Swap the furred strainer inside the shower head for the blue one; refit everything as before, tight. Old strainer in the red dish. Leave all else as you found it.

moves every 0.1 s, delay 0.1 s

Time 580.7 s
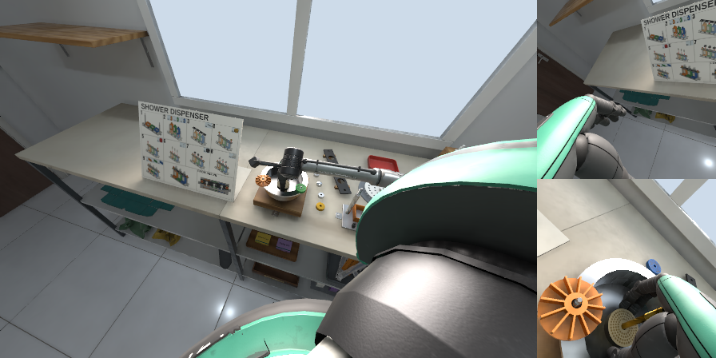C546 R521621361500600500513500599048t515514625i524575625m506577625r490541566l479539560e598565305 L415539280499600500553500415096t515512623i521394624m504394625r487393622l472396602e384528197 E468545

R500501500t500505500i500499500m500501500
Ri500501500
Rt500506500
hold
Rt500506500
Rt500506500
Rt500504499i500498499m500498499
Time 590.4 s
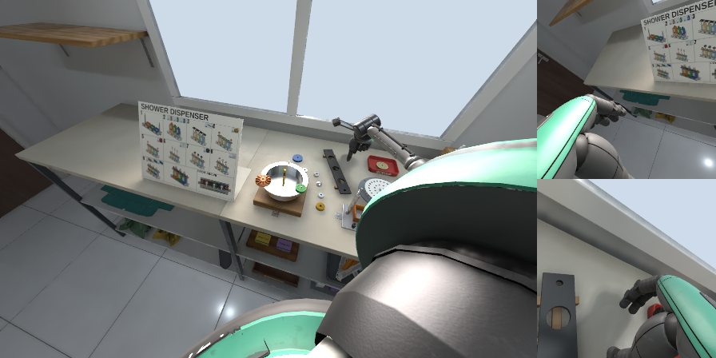C546 R597621405500600500554500584051t515514625i524579625m507580626r490541564l478539559e600568300 L415539280499600500553500415096t515512623i521394624m504394625r487393622l472396602e384528197 E468545

R447498507500479501500
R447498508500480501500r500499501
R447498508500480500500
R447498507500479500500
R447498507500479500500
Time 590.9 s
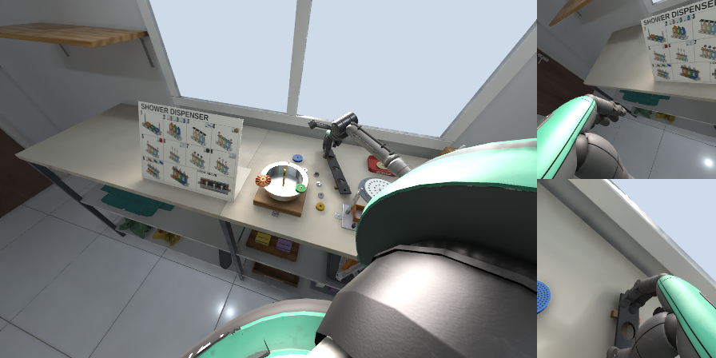C546 R570620409501600500521500598051t515514625i524579625m507580626r490540566l478539559e593570305 L415539280499600500553500415096t515512623i521394624m504394625r487393622l472396602e384528197 E468545

R448499507500480501500
R453504507500480501500
R460509505500481500500
R476507503500488500500
R491503501500495500500
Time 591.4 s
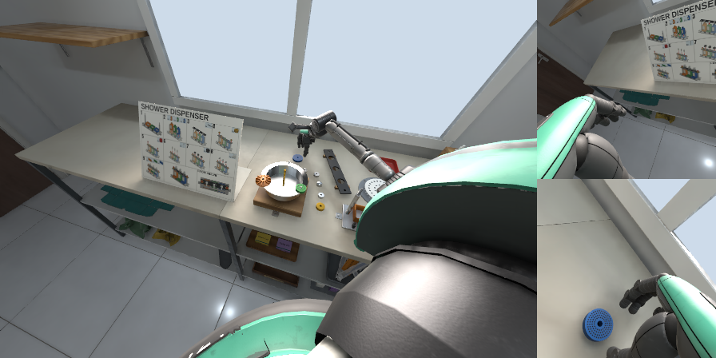C546 R545622413500600500485500599051t515514625i524579625m507580626r490540566l478539559e583573311 L415539280499600500553500415096t515512623i521394624m504394625r487393622l472396602e384528197 E468545

hold
hold
hold
hold
hold
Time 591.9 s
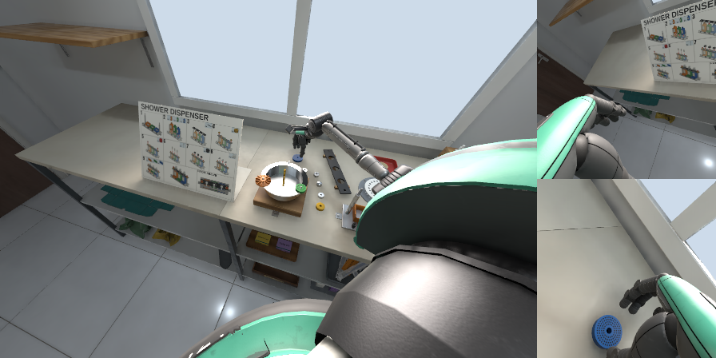C546 R542622413500600500480500598051t515514625i524579625m507580626r490540566l478539559e581573312 L415539280499600500553500415096t515512623i521394624m504394625r487393622l472396602e384528197 E468545

hold
R501500499
hold
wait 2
R499503501t500497500i500503500m500502500
R499506501t500494500i500506500m500505500
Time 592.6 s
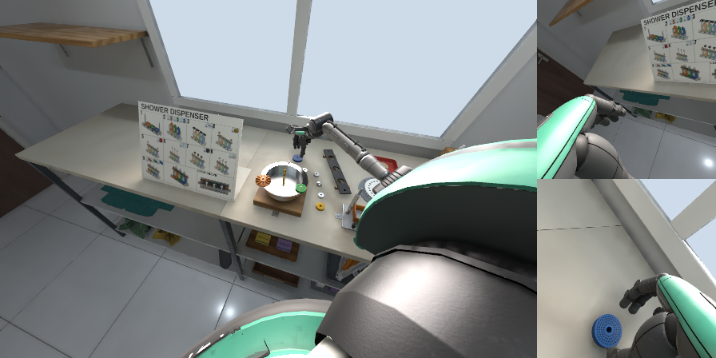C546 R543622413500600500481500598051t515514625i524579625m507580626r490540566l478539559e582573311 L415539280499600500553500415096t515512623i521394624m504394625r487393622l472396602e384528197 E468545

R498508501t500495500
R499508501
R499510501
R500513500
R499516500
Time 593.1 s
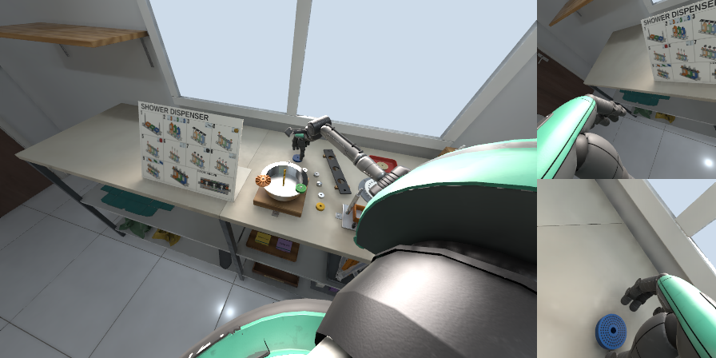C546 R542626413500600500481500598062t515509625i524585625m507585626r490540566l478539559e580574312 L415539280499600500553500415096t515512623i521394624m504394625r487393622l472396602e384528197 E468545

R500517500
R500511500
hold
hold
hold
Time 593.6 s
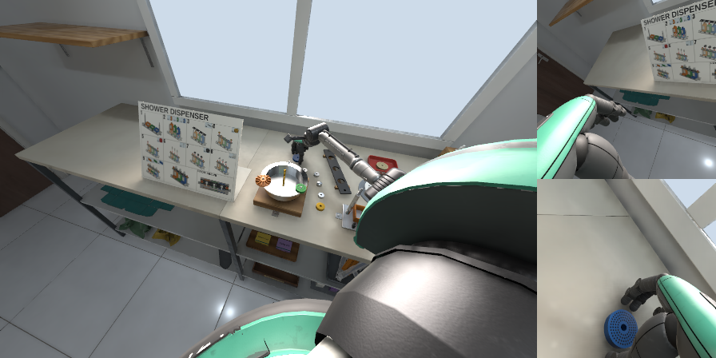C546 R542632413500600500481500598062t515509625i524585625m507585626r490540566l478539559e578576311 L415539280499600500553500415096t515512623i521394624m504394625r487393622l472396602e384528197 E468545

hold
Rt500503500i500497500m500497500
R501500500t500505500i500495500m500495500
R501500499m500495500
Rt500504500i500495500m500495500
Rt500504500i500495500m500495500
Rt500504500i500495500m500495500
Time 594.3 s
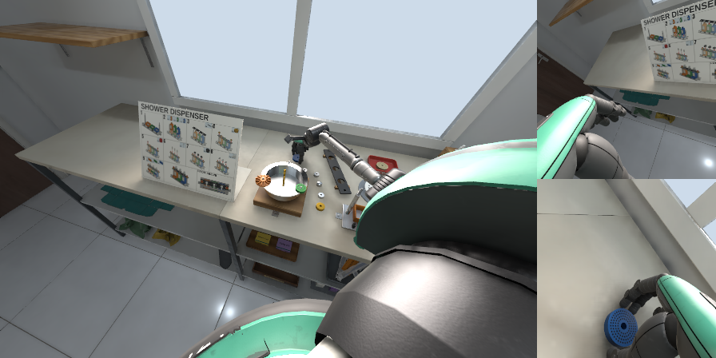C546 R542633413500600500481500598050t515514625i524579625m507578626r490540566l478539559e578576311 L415539280499600500553500415096t515512623i521394624m504394625r487393622l472396602e384528197 E468545

Rt500504500i500495500m500495500
Rt500504500i500495500m500494500
Rt500501500i500495500m500494500
Ri500499500m500499500
R500500500t501509498i499498499m500497498r500500499
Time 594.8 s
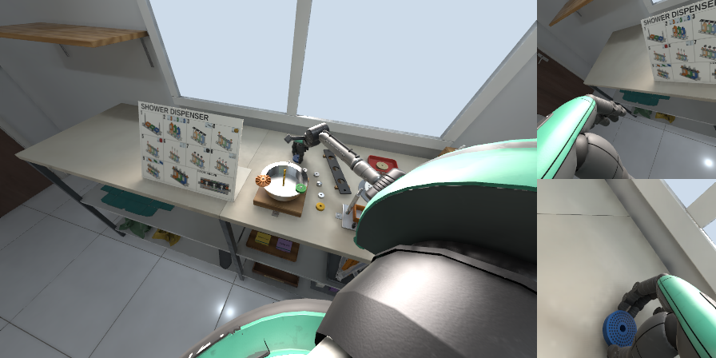C546 R542633413500600500481500598041t515516625i524572626m507572626r490540566l478539559e578576311 L415539280499600500553500415096t515512623i521394624m504394625r487393622l472396602e384528197 E468545

Rt501516497i499495499m500495498r500500497l501501498
Rt501519496i499492498m499492497
Rt501517497m499491497r500500497l501501497
Rt501517497i499490498m500490497r500500497
Rl500500498
Ri499491499r500500497l500500498
